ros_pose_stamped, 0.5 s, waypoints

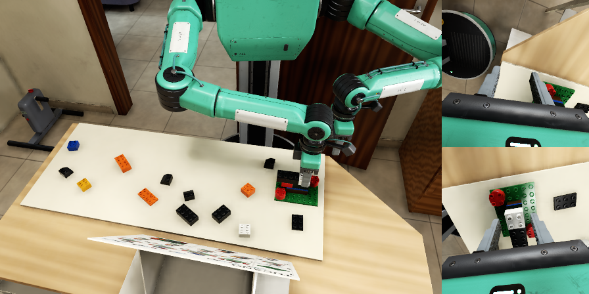R 575 102 93, 0 0 -100, 98 -18 0, 52. L 453 208 91, 1 0 -100, 100 -5 1, 52. Base. Camera 1188 -89 877, -68 -5 -73, -3 100 -5
right_pose: {position: {x: 0.5750, y: 0.1016, z: 0.0933}, orientation: {x: -0.767, y: -0.642, z: 0.001, w: 0.001}}
right_gripper: {position: 0.0516}
left_pose: {position: {x: 0.4527, y: 0.2077, z: 0.0906}, orientation: {x: 0.724, y: 0.690, z: 0.002, w: 0.005}}
left_gripper: {position: 0.0516}
base: {forward: 0.0000, left: 0.0000, turn_left: 0.000}

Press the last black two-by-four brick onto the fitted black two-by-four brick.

right_pose: {position: {x: 0.5906, y: 0.0396, z: 0.1234}, orientation: {x: -0.793, y: -0.610, z: 0.001, w: 0.001}}
left_pose: {position: {x: 0.4529, y: 0.2077, z: 0.0903}, orientation: {x: 0.724, y: 0.690, z: 0.003, w: 0.005}}
base: {forward: 0.0000, left: 0.0001, turn_left: 0.000}
